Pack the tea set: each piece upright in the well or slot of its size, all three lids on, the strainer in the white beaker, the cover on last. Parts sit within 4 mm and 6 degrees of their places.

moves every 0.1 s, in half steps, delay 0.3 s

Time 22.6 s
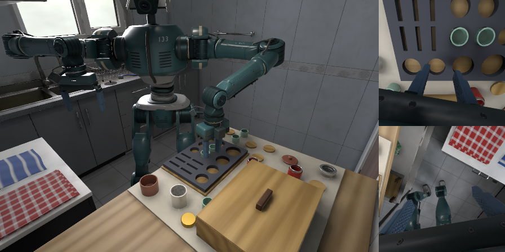C528 R406572422500600501400500503110e339519456 L517610396499600501578500562048e571530442

L484512397498468500500
L484520401498468500500
L484524409498470500500
L489530435498480498500
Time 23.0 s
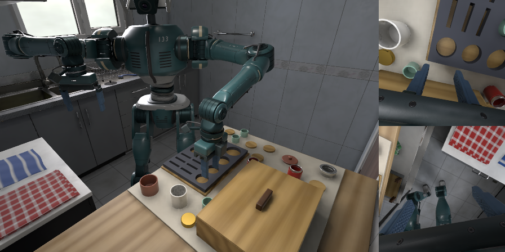C528 R406572422500600501400500503110e339519456 L514611376500600501563500578048e561532433

L495532464498490498500
L501520484
hold
hold
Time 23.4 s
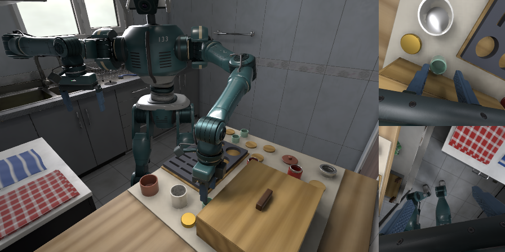C528 R406572422500600501400500503110e339519456 L510617359500600500547500588048e542540424

hold
L502510500500498500500
L500518500
L500528500502498498500
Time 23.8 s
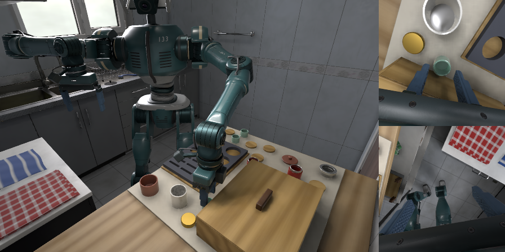C528 R406572422500600501400500503110e339519456 L511618358500600500547500588048e542540424

L500530500
L500522500500500500500
L500510500
hold
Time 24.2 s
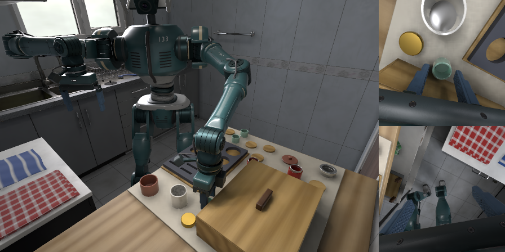C528 R406572422500600501400500503110e338519456 L511623358501600500545499589048e539543423

L500502500
L500502500500500500483
L500500500
hold
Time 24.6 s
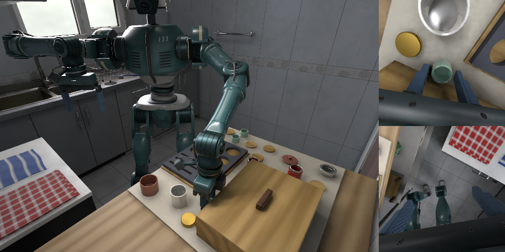C528 R406572422500600501400500503110e338519456 L511625358500600500546500589048e539544423

hold
L500496500
L499476506500502500493
L498456519500506500504e532460506
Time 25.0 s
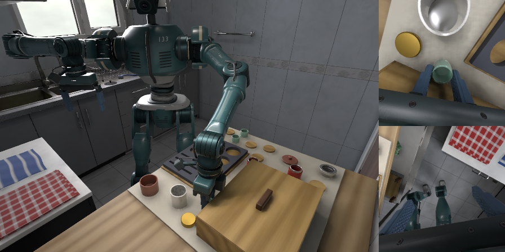C528 R406572422500600501400500503110e338519456 L511625358500600500546500589036e539544423

L495450548500516500500e556452515
L491456577500526500500
L490466596502530500500
L491478600502530500500
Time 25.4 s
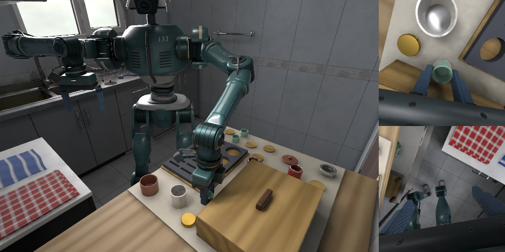C528 R406572422500600501400500503110e339519456 L510617363501600500551500586036e546537425

L490486602502532500500
L488490602502534500500
L488494602502534500500
Re500502500 L490498602502532502500e534490528
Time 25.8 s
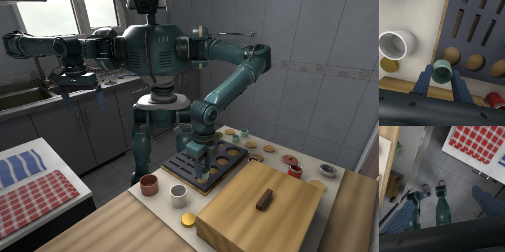C528 R406572422500600501400500503110e338519456 L508611384501600499570500572036e560531433

L490502602502532502500e532492526
Re500498500 L489506600502534500500e523498522
L490512596500532500500e513506516
L491518589500528500500e515510513
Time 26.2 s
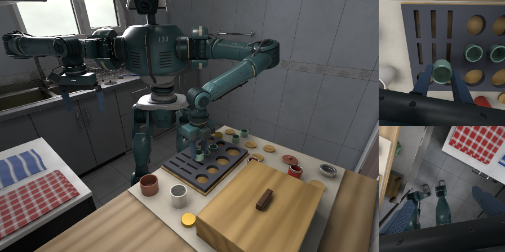C528 R406572422500600501400500503110e338519456 L505610407500600500585500552036e568529439

L492522565502520500500
L495526536502512500500
L497518515
L501506504500502500500
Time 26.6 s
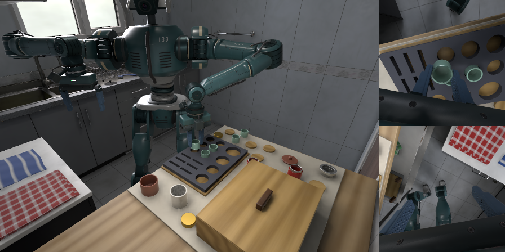C528 R406572422500600501400500503110e339519456 L503614426500600500594500533036e571531442

hold
L500500500
hold
L500502500
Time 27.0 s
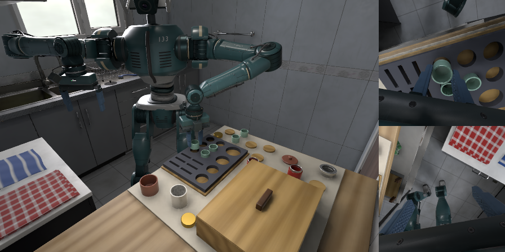C528 R406572422500600501400500503110e338519456 L502616428500600500595500531036e571532442

L500506500
L500510500
L500510500
L500510500
L500510500
L500510498
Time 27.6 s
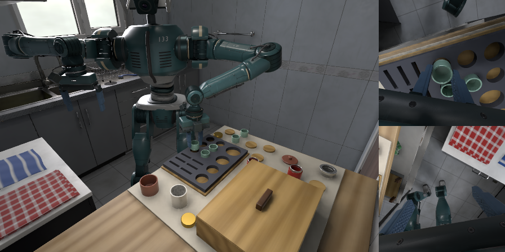C528 R406572422500600501400500503110e339519456 L502618428500600500595500531036e571533442

L500508498
L500508500
L500510500
L500510500
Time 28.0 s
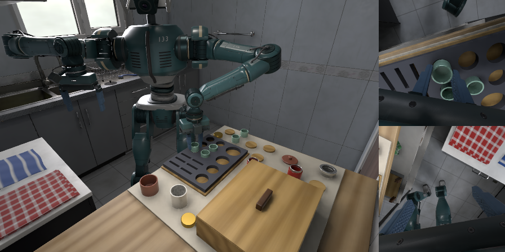C528 R406572422500600501400500503110e339519456 L502620427500600500595500531036e570534441

L500510500
L500506500
hold
hold
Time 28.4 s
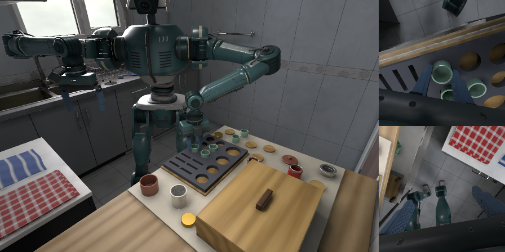C528 R406572422500600501400500503110e339519456 L502622427500600500595500531036e570536441

L500500500500500500510
L500500500500500500506
hold
hold
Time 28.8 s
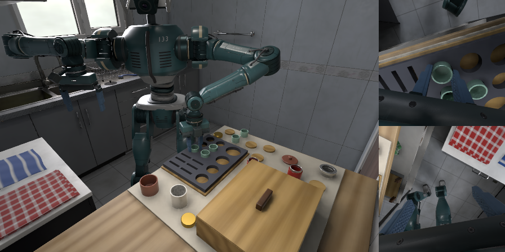C528 R406572422500600501400500503110e339519456 L502622427500600500595500531036e570536441

L502490500500498500500
L505466497500496500500
L520450486500484502500
L545450469501462504500
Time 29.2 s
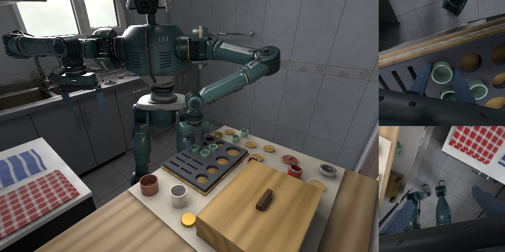C528 R406572422500600501400500503110e339519456 L502622427500600500595500531042e570535441

L563458457501446506500
L570466451500440508500
L575472448499436506503
L575478448499436506500e528490549
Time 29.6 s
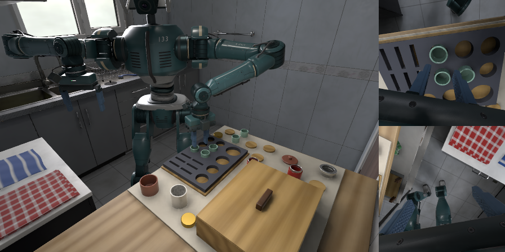C528 R406572422500600501400500503110e338519456 L511611421497600500584502554042e578531450

L575482448499436506500e522492540
L577484446499436506500e517496533
L577486446499436506500
L577488446499436506500
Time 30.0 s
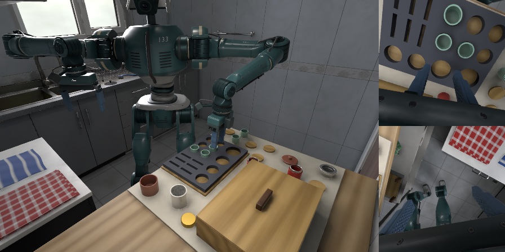C528 R406572422500600501400500503110e338520456 L528606410493600497548506587045e585529462

L579490446500436508503
L579490446500434508500
L579492448499434506500
L579494446499436506500
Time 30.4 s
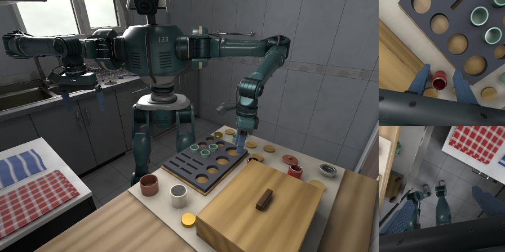C528 R406572422500600501400500503110e339519456 L545603398489599492501508600048e587529466

L579496446499436506500
L577498446499436506500
L579500446499434506500
L579504446499436506500e481498467
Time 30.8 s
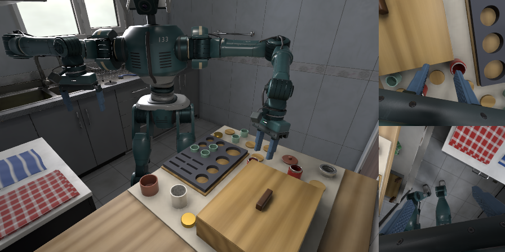C528 R406572422500600501400500503110e339519456 L563602387489599487452506588048e587530465

L579508446499436506500
L581512445499436506500
L570528453501442504500
L552550465500456502500
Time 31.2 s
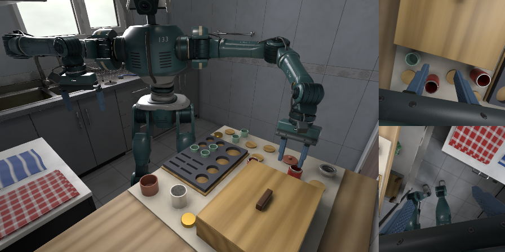C528 R406572422500600501400500503110e339519456 L581603375492598482416503553048e583530458

L532562477498474502500
L514558489498490500500
L504540497
L500518500
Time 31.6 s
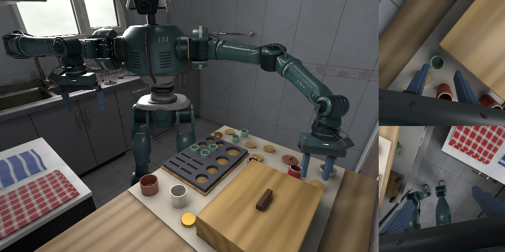C528 R406572422500600501400500503110e339519456 L592610367495598480403500524048e577535450

hold
L500502500
hold
hold
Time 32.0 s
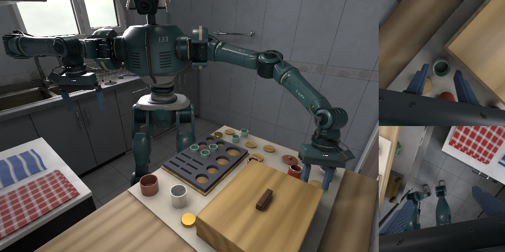C528 R406572422500600501400500503110e339519456 L593617367495598479402500522048e574540446

L498508498
L498518498502500500500
L500528498
L500530500
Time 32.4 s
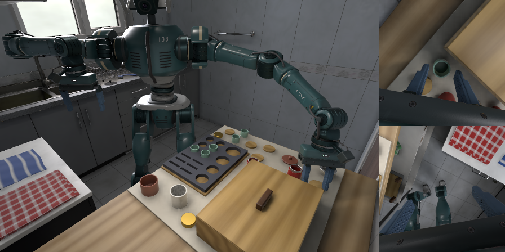C528 R406572422500600501400500503110e339519456 L593618367495598479402500522048e574540446

L500522500
L500510500500500498483
hold
hold
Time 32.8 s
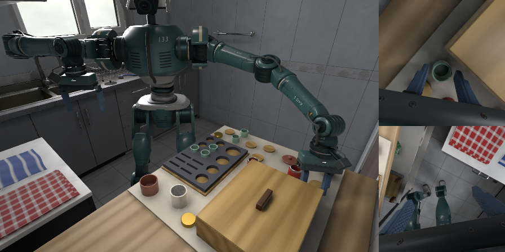C528 R406572422500600501400500503110e339519456 L593624366495598480402500522048e571544444

hold
L500496500
L498474502500500500492
L493454507500504500500
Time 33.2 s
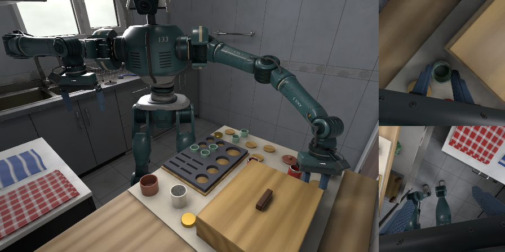C528 R406572422500600501400500503110e339519456 L593624366496598480402500522036e571544444

L475450529500516502500
L455456552500526502500
L442466567500534500500
L436476576502540500500
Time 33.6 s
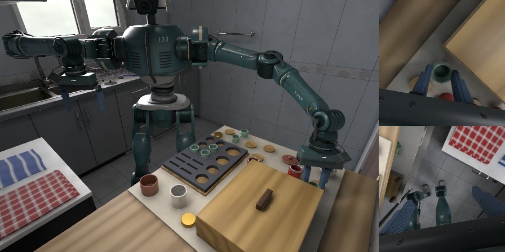C528 R406572421500600501400500503110e339519456 L591616369495598480404500527036e577538449

L430482579502542502500
L429488582500542502500
L430492581500542502500
L429496583502544502500
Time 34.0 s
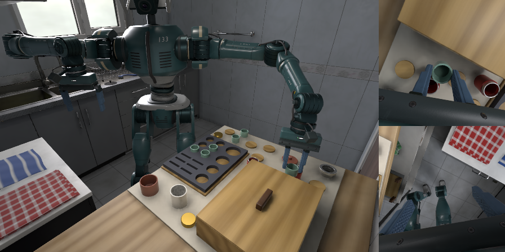C528 R406572422500600501400500503110e339519456 L577610385490598482415501553036e587533466

L429498582502544502500
L430500581500542500500
L431502583500542500500
L431504583502544502500
